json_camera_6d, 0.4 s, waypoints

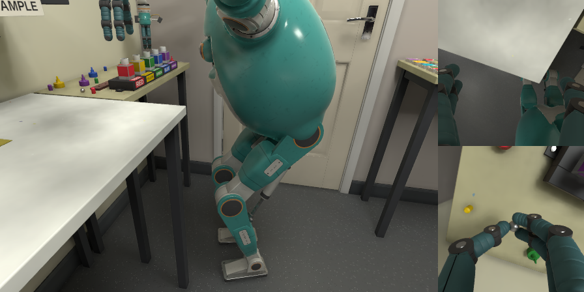R -358 -503 1308, -3 88 47, 25 47 -85, 4, tips 0 -10 145, 12 10 146, -12 12 147. L -210 -252 569, -1 89 46, -10 -46 88, 126, tips 0 75 145, 12 -74 147, -12 -74 147. Base. Camera 1056, 1 -89 -46
{"right": {"position": [-0.358, -0.503, 1.308], "rotation": [0.967, -0.093, 0.235, 0.251, 0.466, -0.848], "gripper": 0.004, "thumb": [0.000, -0.010, 0.145], "index": [0.012, 0.010, 0.146], "middle": [-0.012, 0.012, 0.147]}, "left": {"position": [-0.210, -0.252, 0.569], "rotation": [-0.995, 0.040, -0.092, -0.100, -0.461, 0.882], "gripper": 0.126, "thumb": [0.000, 0.075, 0.145], "index": [0.012, -0.074, 0.147], "middle": [-0.012, -0.074, 0.147]}, "base": [0.000, 0.000, 0.000]}

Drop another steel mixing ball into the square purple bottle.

{"right": {"position": [-0.293, -0.502, 1.231], "rotation": [0.755, -0.298, 0.584, 0.656, 0.361, -0.663], "gripper": 0.000, "thumb": [0.000, -0.002, 0.142], "index": [0.012, 0.004, 0.144], "middle": [-0.012, 0.006, 0.144]}, "left": {"position": [-0.210, -0.252, 0.569], "rotation": [-0.995, 0.039, -0.092, -0.099, -0.461, 0.882], "gripper": 0.126, "thumb": [0.000, 0.075, 0.145], "index": [0.012, -0.074, 0.147], "middle": [-0.012, -0.074, 0.147]}, "base": [0.000, 0.000, 0.000]}
